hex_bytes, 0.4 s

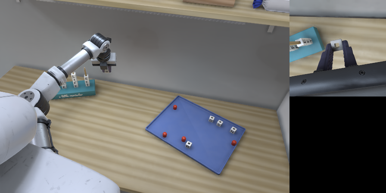R -181 699 948, -1 91 41, 100 0 2, 21. Base. Camera 867, 1 68 73, 100 -2 0

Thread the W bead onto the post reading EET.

9383EA7BA88F7F86BDFF3800800800
